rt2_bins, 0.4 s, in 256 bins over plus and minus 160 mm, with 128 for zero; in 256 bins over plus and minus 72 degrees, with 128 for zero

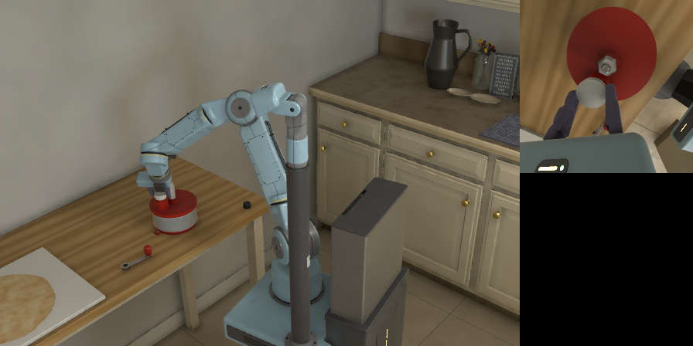R 554 -15 144, 18 -33 -93, -89 -46 -1, 40. Base. Camera -697 1260 1222, 49 -71 -50, -84 -54 -5

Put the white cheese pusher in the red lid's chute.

0 128 128 126 128 128 128 69 128 128 128
